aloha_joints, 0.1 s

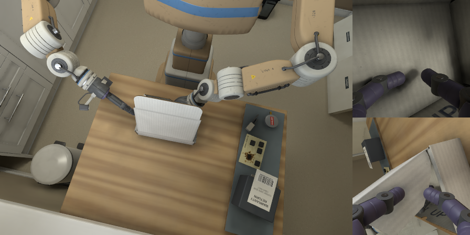R joints 64 51 -63 94 -47 16 -109, 478 -159 964, 27 81 -53, -37 -42 -83, 22, tips 0 -16 145, 0 23 148. L joints 82 11 -101 87 -43 -12 -117, 436 -32 851, 22 -50 -84, -18 -86 47, 18, tips 0 20 146, 0 -15 143. Torso joints 493. Base. Camera 641 5 1547, -28 -1 -96, -20 98 5
[1.439, 0.200, -1.768, 1.515, -0.744, -0.201, -2.051, 0.15, 0.000, 0.020, 0.146, 0.000, -0.015, 0.143, 1.111, 0.889, -1.101, 1.645, -0.828, 0.276, -1.910, 0.18, 0.000, -0.016, 0.145, 0.000, 0.023, 0.148, 0.493, 0.000, 0.000, 0.000]

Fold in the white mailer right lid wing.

[1.410, 0.192, -1.785, 1.479, -0.717, -0.196, -2.083, 0.53, 0.000, 0.020, 0.146, 0.000, -0.064, 0.147, 1.116, 0.801, -1.106, 1.628, -0.818, 0.197, -1.843, 0.19, 0.000, -0.023, 0.147, 0.000, 0.018, 0.146, 0.492, 0.000, 0.000, 0.000]
